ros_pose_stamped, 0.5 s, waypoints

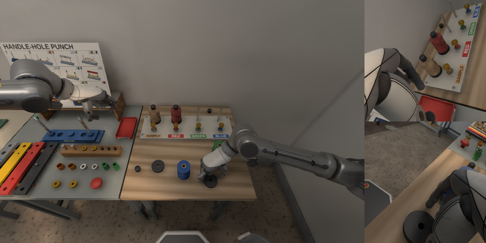R 375 -119 23, -21 -4 -98, -17 99 0, 42, tips 12 11 131, 16 91 132, 7 47 80, -11 43 71. L 548 301 223, 0 0 -100, -70 71 0, 24, tips 15 -23 122, 17 -79 124, 7 -47 80, -11 -43 71. Base. Head 0 48. Camera 133 1 648, 67 0 -74, 0 -100 0
right_pose: {position: {x: 0.3755, y: -0.1186, z: 0.0233}, orientation: {x: 0.086, y: -0.991, z: 0.009, w: 0.105}}
right_gripper: {position: 0.0417}
right_thumb: {thumb_x: 0.0124, thumb_y: 0.0111, thumb_z: 0.1307}
right_index: {index_x: 0.0157, index_y: 0.0909, index_z: 0.1322}
right_middle: {middle_x: 0.0067, middle_y: 0.0472, middle_z: 0.0802}
right_ring: {ring_x: -0.0105, ring_y: 0.0435, ring_z: 0.0711}
left_pose: {position: {x: 0.5478, y: 0.3005, z: 0.2227}, orientation: {x: 0.379, y: -0.926, z: 0.002, w: 0.001}}
left_gripper: {position: 0.0235}
left_thumb: {thumb_x: 0.0152, thumb_y: -0.0230, thumb_z: 0.1219}
left_index: {index_x: 0.0168, index_y: -0.0786, index_z: 0.1236}
left_middle: {middle_x: 0.0071, middle_y: -0.0469, middle_z: 0.0800}
left_ring: {ring_x: -0.0107, ring_y: -0.0431, ring_z: 0.0714}
base: {forward: 0.0000, left: 0.0000, turn_left: 0.000}
head: {pan: -0.002, tilt: 0.837}

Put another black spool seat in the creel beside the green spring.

right_pose: {position: {x: 0.3762, y: -0.1180, z: 0.0078}, orientation: {x: 0.084, y: -0.991, z: 0.008, w: 0.104}}
right_gripper: {position: 0.0292}
right_thumb: {thumb_x: 0.0147, thumb_y: 0.0208, thumb_z: 0.1225}
right_index: {index_x: 0.0168, index_y: 0.0810, index_z: 0.1238}
right_middle: {middle_x: 0.0069, middle_y: 0.0466, middle_z: 0.0804}
right_ring: {ring_x: -0.0105, ring_y: 0.0437, ring_z: 0.0713}
left_pose: {position: {x: 0.5479, y: 0.3008, z: 0.2233}, orientation: {x: 0.378, y: -0.926, z: 0.002, w: 0.001}}
left_gripper: {position: 0.0238}
left_thumb: {thumb_x: 0.0151, thumb_y: -0.0225, thumb_z: 0.1217}
left_index: {index_x: 0.0168, index_y: -0.0789, index_z: 0.1236}
left_middle: {middle_x: 0.0071, middle_y: -0.0469, middle_z: 0.0801}
left_ring: {ring_x: -0.0107, ring_y: -0.0431, ring_z: 0.0715}
base: {forward: 0.0000, left: -0.0003, turn_left: 0.000}
